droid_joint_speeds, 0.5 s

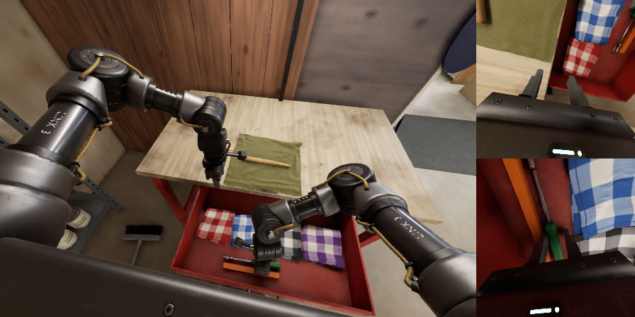R joints 63 -2 -123 104 -65 -33 103, 274 -40 697, 0 0 -100, 100 6 0, 31. L joints 95 20 -116 107 -66 -4 86, 480 153 887, 3 0 -100, -100 0 -3, 48. Torso joints 767. Base. Camera 126 14 1457, 63 12 -77, 18 -98 0

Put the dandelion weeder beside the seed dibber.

[0.00, 0.01, 0.00, -0.02, 0.02, 0.01, -0.03, 0.71, 0.00, 0.19, -0.03, 0.43, -0.02, -0.17, 0.21, 0.56, -0.007, 0.000, 0.000, 0.000]
